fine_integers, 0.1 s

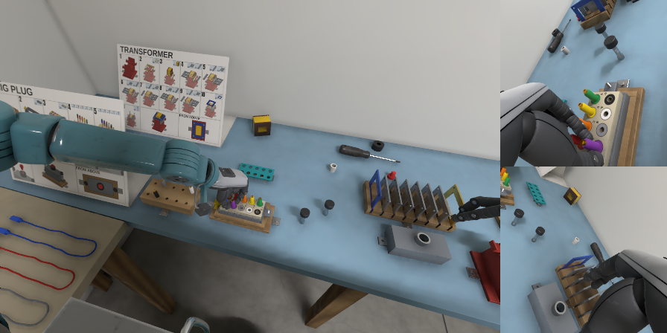R 384 -334 194, 0 -1 -100, 87 50 0, 96, tips 15 -12 123, 21 106 124, 4 106 125. L 431 151 65, -3 4 -100, -76 65 5, 6, tips 15 -30 124, 16 -59 124, 6 -44 66. Base. Head 15 48. Camera 120 21 576, 65 17 -74, 26 -97 0
38370,-33450,19395,15666,27147,-48,9600,1502,-1201,12308,2121,10563,12425,406,10632,12533,43063,15065,6498,13076,-28404,-848,589,1503,-3046,12411,1587,-5890,12409,637,-4380,6602,0,0,0,2630,8377

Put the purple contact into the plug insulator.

38404,-33460,19377,15669,27150,-51,9600,1500,-1198,12309,2123,10560,12426,403,10630,12534,43157,15094,6598,13089,-28393,-853,800,1517,-2981,12412,1487,-6390,12509,628,-4377,6584,10,-24,-1,2626,8375
